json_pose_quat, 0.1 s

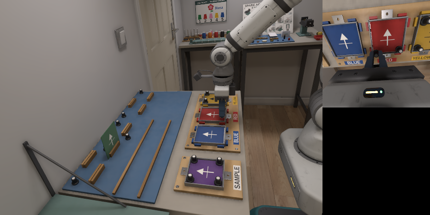R 387 -68 55, 1 0 -100, -5 -100 0, 13. Base. Camera 403 676 506, 25 -84 -48, -97 -21 -13
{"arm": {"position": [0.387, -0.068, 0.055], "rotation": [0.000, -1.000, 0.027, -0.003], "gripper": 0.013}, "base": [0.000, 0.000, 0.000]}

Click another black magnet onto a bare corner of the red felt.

{"arm": {"position": [0.387, -0.069, 0.047], "gripper": 0.000}}
